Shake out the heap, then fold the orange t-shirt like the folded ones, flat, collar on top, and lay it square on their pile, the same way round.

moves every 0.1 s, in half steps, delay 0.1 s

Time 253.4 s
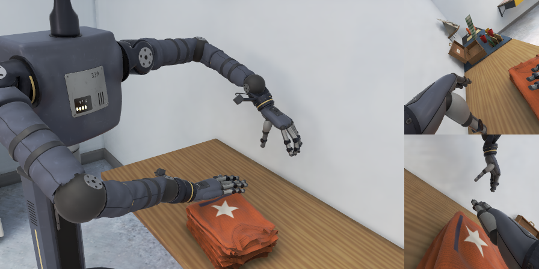C525 R521659481542587524577451542028t556604574i527643597m504650606r482645597l460623585e451594392 L569627513512598487432517572096t515512623i521395624m503394625r488393622l472396602e500569598

R464444475494510510500e510426474
R464446475494510510500
R464448473495512513500e497444476
R463450472495512513500e490458474
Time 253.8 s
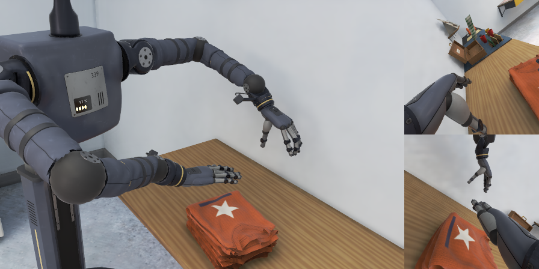C525 R513647476537591517583459538028t556604574i527643597m504650606r482645597l460623585e452580386 L569627512512598487432517572096t515512623i521395624m503394625r488393622l472396602e500569598

R460450473495512513500e489458475
R457452469495512513500e490452481
R456456468495512513500e491446483
R451458468495512513500
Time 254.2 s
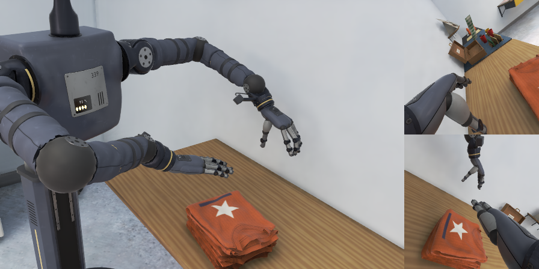C525 R504637469529595511590469531028t556604574i527643597m504650606r482645597l460623585e449570381 L569627512512598488432517572096t515512623i521395624m503394625r488393622l472396602e500569598

R452460467495512513500
R461468471496510511500
R472480480497508510500
R485490489
